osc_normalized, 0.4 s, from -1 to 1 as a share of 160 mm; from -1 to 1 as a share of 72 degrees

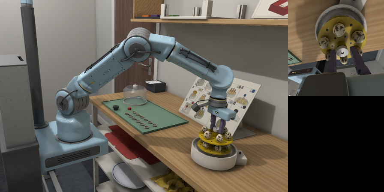R 490 -429 140, 0 1 -100, -6 -100 -1, 33. Base. Camera -208 -975 514, 53 80 -30, 84 -54 4

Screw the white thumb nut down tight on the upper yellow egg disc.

[-0.067, -0.028, 0.002, -0.005, -0.004, 0.609, 0.09, 0.000, 0.000, 0.000]
